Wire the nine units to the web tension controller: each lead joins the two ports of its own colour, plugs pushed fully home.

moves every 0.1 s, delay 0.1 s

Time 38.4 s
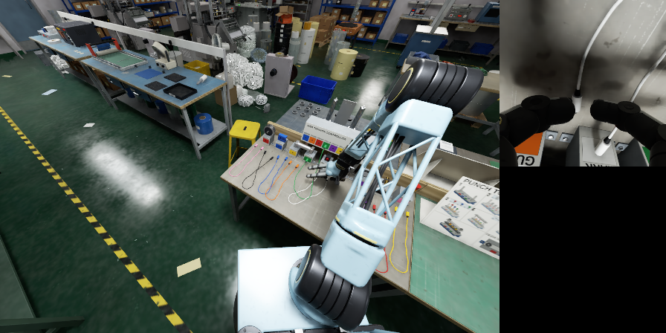C549 R631719410501598521405495530015t500480658i530625657m500518660r470625657e609549347

R499517499
R500511499
R500506499
R500502500
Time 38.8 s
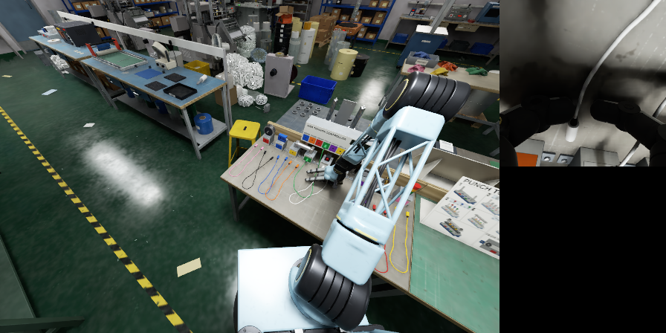C549 R631725410501598522405495530015t500480657i530625657m500518660r470625657e611552349

Rt500500501
hold
R499501499
R498496497t500500502
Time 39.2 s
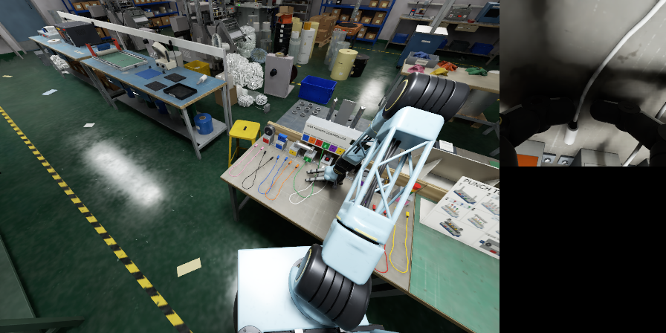C549 R631725410502598522405495530014t500481657i530625657m500518660r470625657e611553349

R498489494t500499502
R498480492500501500500t500500501
R498473492500502500500
R498465495500503500500t500500499e480473486
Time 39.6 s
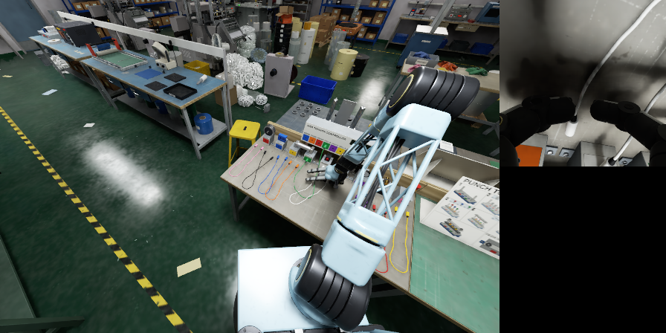C549 R630719408502598522405495531014t500480659i530625657m500518660r470625657e610549346

R499460498500505500500
R500458502500506500500
R502463504499506500500
R505475507499505501500
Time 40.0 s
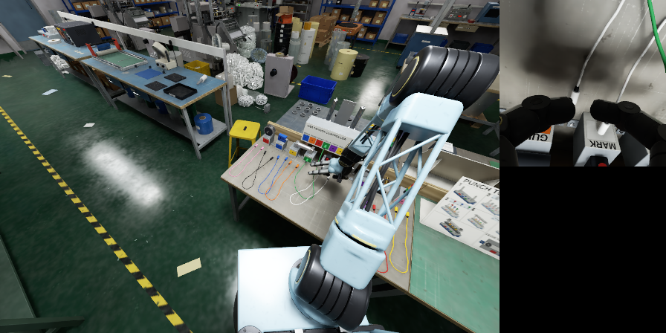C549 R630703407504597522408495538014t500480658i530625657m500518660r470625657e601537340

R506488508500505500500
R504496506500503500500
R501499503
hold
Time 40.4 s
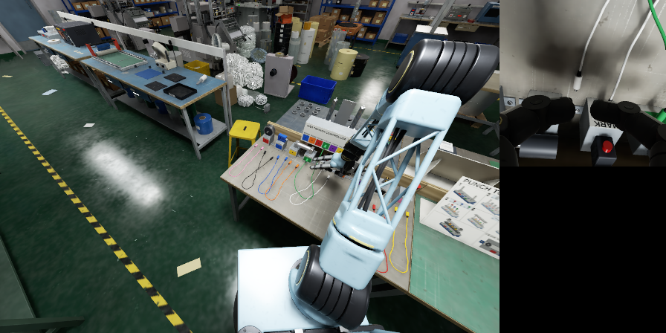C549 R632698410504598522410494543014t500480658i530625657m500518660r470625657e596534339

hold
hold
R501507501500501500500
R502515503500502500500
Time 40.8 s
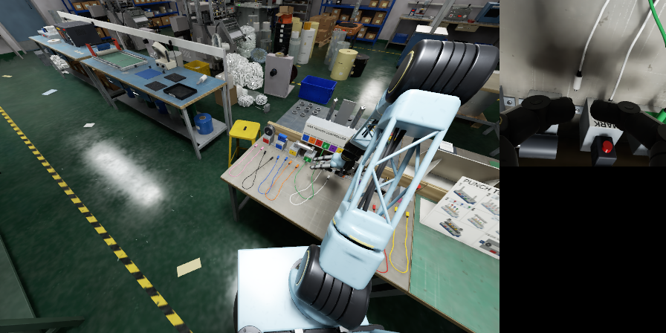C549 R632698410504598522410494543014t500480658i530625657m500518660r470625657e596534339

R503526506500504500500
R503534508500505500500
R503540509500505500500
R502541507500504500500
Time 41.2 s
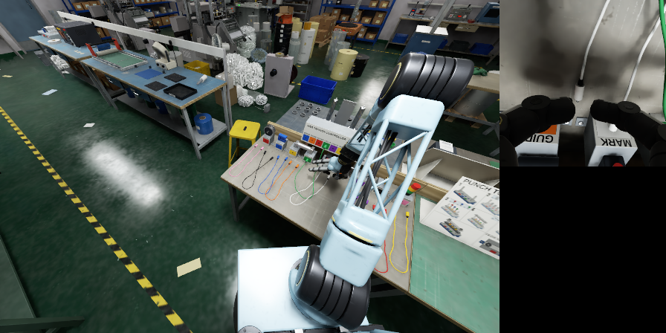C549 R634713413505598521413494549014t500480658i530625657m500518660r470625657e600545348

R501533504
R500525501501501499500
R500516500
R500512500
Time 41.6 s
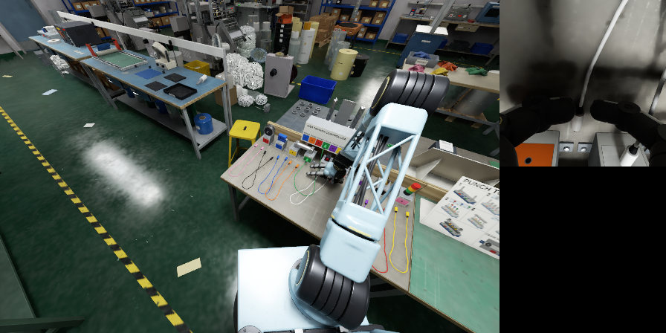C549 R634724414506598521414495551014t500480658i530625657m500518660r470625657e603552353

R501505500500500500500
hold
hold
R502501502t500501501m500498500
R504501505t500504501m500495500
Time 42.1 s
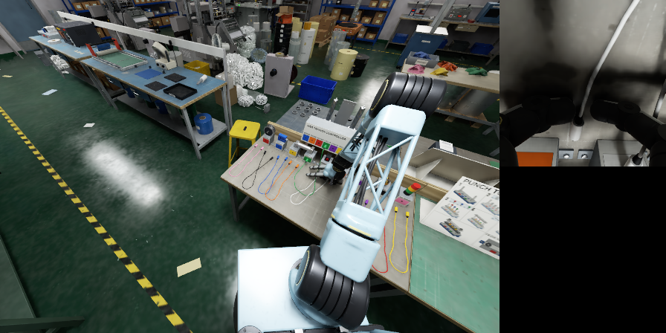C549 R634725414506598521414495551014t500481657i530625657m500518660r470625657e604554354

R504501506m500495500
R503501504t500504501m500495500
R502501502t500503501m500495500
Rt500503501m500495500
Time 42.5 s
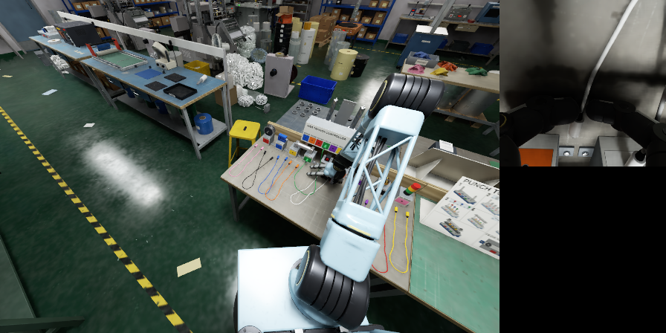C549 R635725416506598521414495551005t500485657i530625657m500513660r470625657e604555355

Rt500503501m500495500
Rt500503501m500495500
Rt500504500m500494499
Rt500504500m500497499
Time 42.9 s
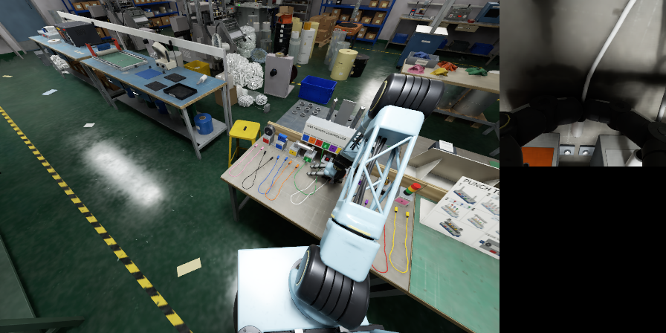C549 R636725416506598521414495551000t500488658i530625657m500509661r470625657e604555355

Rt500501499m500496498r500499501
R500501499t500503498i500497503m500493496r500495504
R497497495i500495504r500493506
R493490490i500494505r500493506
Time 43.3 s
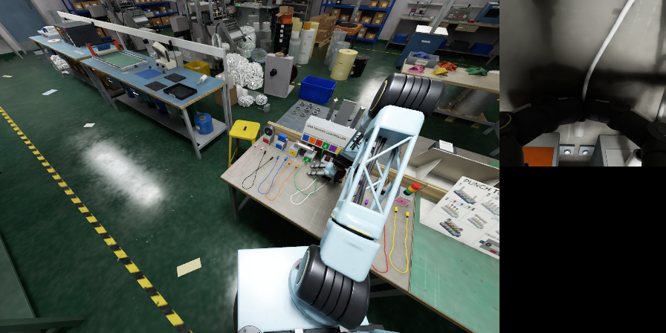C549 R636725416506598521414495551000t500488658i530624657m500509661r470624658e604555355

R491481485i500494505r500492506
R491474483i500492506r500492506
R492467480i500492506r500493505e486470478
R493460477501500500500t500503498i500493505m500493496r500492505e483465473
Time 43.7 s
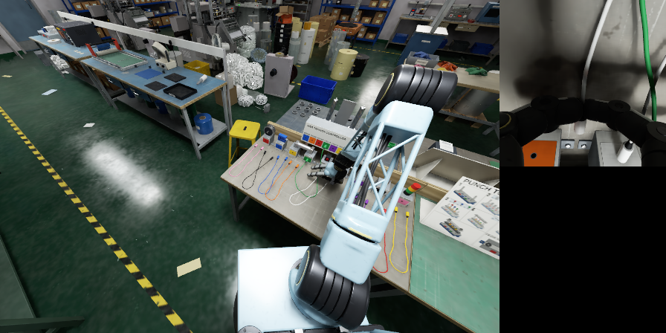C549 R632718411507597521414495551000t500488658i530617664m500509661r470614665e602547349

R493456476t500504497i500492505m500492495r500492505e482463468
R495456475i500493505m500491495r500492505e483464465
R500457475500501499500t500505497i500493504m500490494r500492504e484467463
R506458474i500494503m500489494r500494503e487469461
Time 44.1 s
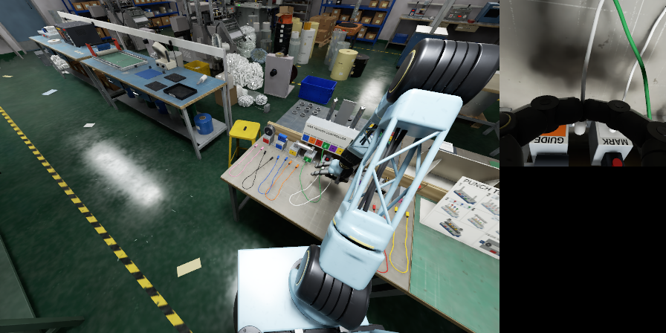C549 R630700401507597523414494551000t500488658i530607670m500509661r470605671e595532336

R516461473501500500500t500506497i500497501r500495502e494475462
R526467474501500500500i500496502r500495502e500480465
R536474478i500495502e508488471
R541480484500500500500
